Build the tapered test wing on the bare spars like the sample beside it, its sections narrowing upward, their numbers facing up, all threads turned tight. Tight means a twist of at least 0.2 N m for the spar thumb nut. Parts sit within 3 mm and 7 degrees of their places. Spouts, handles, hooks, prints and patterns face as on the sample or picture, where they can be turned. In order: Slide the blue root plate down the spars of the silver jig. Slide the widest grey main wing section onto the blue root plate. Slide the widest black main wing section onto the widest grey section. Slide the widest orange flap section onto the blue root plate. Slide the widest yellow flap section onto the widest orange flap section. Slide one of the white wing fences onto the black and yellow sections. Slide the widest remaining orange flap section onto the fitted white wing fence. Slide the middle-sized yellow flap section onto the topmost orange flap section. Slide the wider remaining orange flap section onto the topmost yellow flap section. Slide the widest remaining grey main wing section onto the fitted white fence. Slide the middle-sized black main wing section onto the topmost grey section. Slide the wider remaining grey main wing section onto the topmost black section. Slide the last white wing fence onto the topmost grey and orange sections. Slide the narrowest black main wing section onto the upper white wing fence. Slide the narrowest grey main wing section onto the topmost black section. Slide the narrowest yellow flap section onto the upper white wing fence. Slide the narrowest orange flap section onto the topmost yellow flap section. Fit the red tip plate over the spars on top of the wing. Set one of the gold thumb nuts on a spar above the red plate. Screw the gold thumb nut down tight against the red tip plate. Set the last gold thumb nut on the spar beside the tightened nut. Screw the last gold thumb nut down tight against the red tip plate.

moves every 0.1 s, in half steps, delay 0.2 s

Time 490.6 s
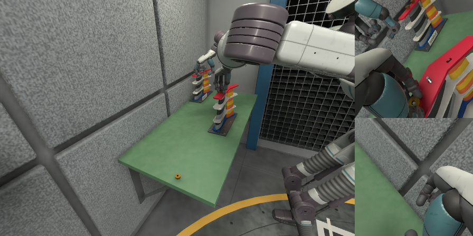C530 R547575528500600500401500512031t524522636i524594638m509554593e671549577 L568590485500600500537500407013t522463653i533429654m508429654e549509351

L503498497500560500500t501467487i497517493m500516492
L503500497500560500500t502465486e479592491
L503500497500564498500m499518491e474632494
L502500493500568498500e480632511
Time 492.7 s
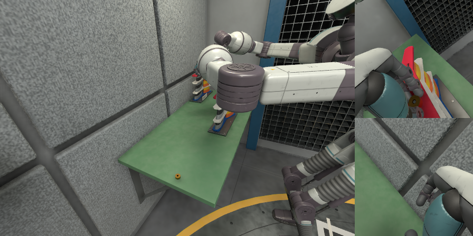C530 R547575528500600500401500512031t524522636i524594638m509554593e671550578 L568589485501600501440501420017t521464653i536427655m510425656e544540354

Lt500506500i500490499m499490499
Lt500503500i499490499
Lt500499500i498493500m500497500
L500500502498494500500t500500501i499497500m500499500
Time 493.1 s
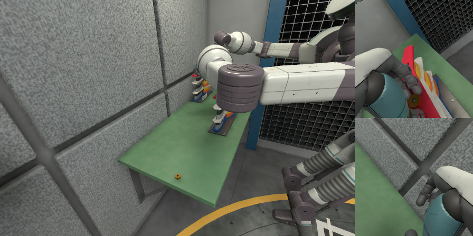C530 R547575528500600500401500512031t524522636i524594638m509554593e671550578 L568590485500600501440501420029t521469653i535420654m509419654e544540353

L500500500500470500500i499500501e502472483
L500500500500442500500t500501500i500501501
L501500498500430500500
L503498497502432500500i500501500e510436473
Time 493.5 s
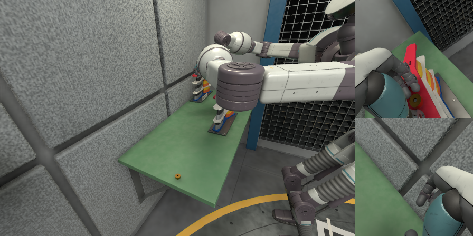C530 R547575528500600500401500512031t524522636i524594638m509554593e671550578 L567590485500600500448500415035t521469653i534413654m509415654e544537352

L502500500502434500500e509446485
L500500500502434501500e505470497
L500502500500432502500
L500500500500432502500
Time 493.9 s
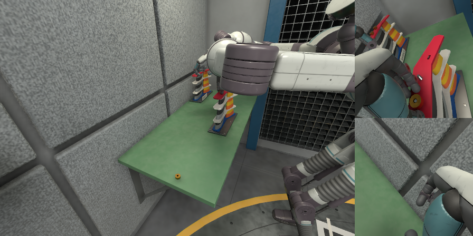C530 R547575528500600500401500512031t524522636i524594638m509554593e671550578 L567589485501600499496499400035t521470653i533415655m509415654e546524347

L500498500500430502500
L502500500500422500500e502474549
L502500500500414500500
L500500502499408502500e504472590
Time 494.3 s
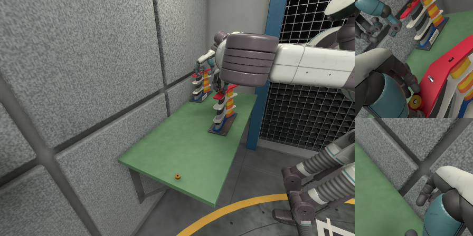C530 R547575528500600500401500512031t524522636i524594638m509554593e670550578 L567590485501600500545500411035t521470653i533415654m509415654e546521350

L500502502499402502500
L500500502499398502500e513480614
L500498502499400502500
L502500500497432503500
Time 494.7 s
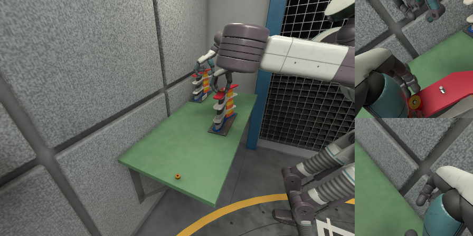C530 R547576528501600500401501512031t524522636i524594638m509554593e670551578 L567590485502600501591499459035t521470653i533415654m509415654e547516367

L502502500496472501500
hold
hold
hold
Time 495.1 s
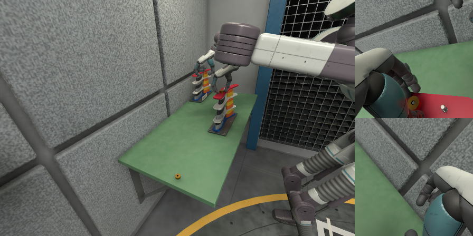C530 R547576528500600500401500512031t524522636i524594638m509554593e670550578 L568590485501600501600499507035t521470653i533415654m509415654e549516382

hold
hold
L500502502
hold
